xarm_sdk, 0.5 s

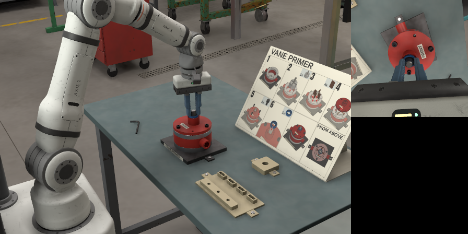R 533 125 978, 1 0 -100, -97 26 -1, 20. Camera -119 -1048 1632, 40 80 -45, 88 -47 -4
arm.set_servo_cartesian([533.4, 124.6, 978.0, -179.7, -0.1, -105.0])
arm.set_gripper_position(156)

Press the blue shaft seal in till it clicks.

arm.set_servo_cartesian([533.4, 124.5, 963.9, -180.1, -0.2, -104.9])
